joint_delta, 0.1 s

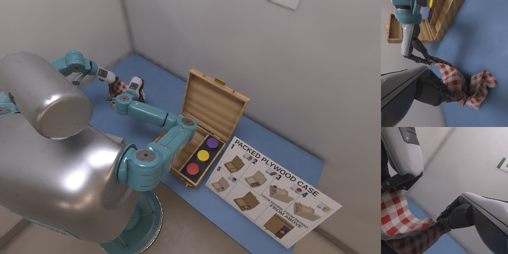R joints 65 14 -80 112 -11 -92 87, 534 25 171, 57 14 -81, 82 -6 57, 0, tips 14 43 125, 22 49 125, 3 49 126. L joints 64 46 -51 117 58 -75 -35, 525 177 173, 52 27 -81, -17 96 21, 0, tips 12 -43 124, 21 -46 124, 3 -48 126. Torso joints 299. Base. Camera -95 -396 922, 53 11 -84, 28 -96 6

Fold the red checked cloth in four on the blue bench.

R535529522526542520467500t507544475i495471483m502484491 L557488488489518457429501t509461476i496525484m503515490 T499 B500500500
